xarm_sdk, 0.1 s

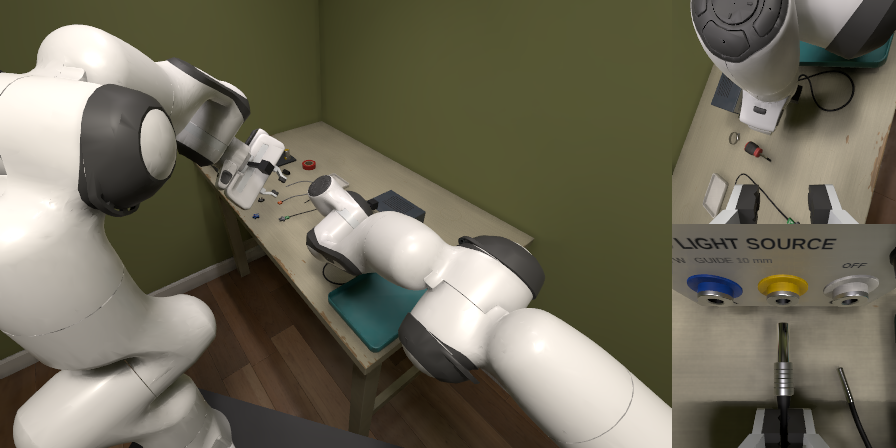R 662 138 53, 39 -32 -87, -63 -78 0, 4. L 579 352 259, 20 -74 -65, -80 25 -54, 32. Camera -82 21 725, 75 19 -64, 25 -97 0
right.set_servo_cartesian([662.3, 138.4, 53.2, 179.9, -30.1, -38.8])
right.set_gripper_position(46)
left.set_servo_cartesian([579.0, 351.9, 259.3, -140.2, -32.7, -131.8])
left.set_gripper_position(336)

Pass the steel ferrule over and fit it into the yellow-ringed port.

right.set_servo_cartesian([662.9, 137.9, 53.9, 180.0, -30.8, -38.9])
right.set_gripper_position(11)
left.set_servo_cartesian([579.1, 351.7, 259.2, -140.2, -32.7, -131.8])
